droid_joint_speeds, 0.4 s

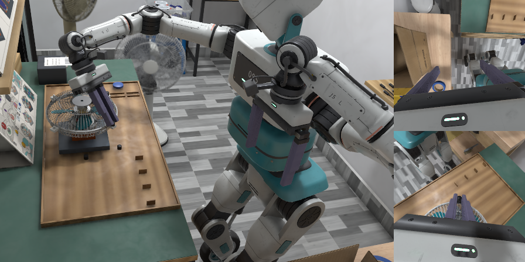R joints 97 42 -100 66 -50 94 80, 493 -217 136, -31 46 -83, 83 56 0, 14. L joints 137 67 -93 123 130 -112 64, 280 279 307, 0 0 -100, 0 -100 0, 128. Torso joints 333. Base. Camera 788 803 865, -42 -70 -58, -89 45 10

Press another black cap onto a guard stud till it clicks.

[0.06, 0.00, 0.02, 0.02, 0.01, 0.05, 0.05, 1.00, 0.01, 0.02, 0.00, 0.01, 0.00, 0.00, 0.00, 0.00, 0.000, 0.000, 0.000, 0.000]
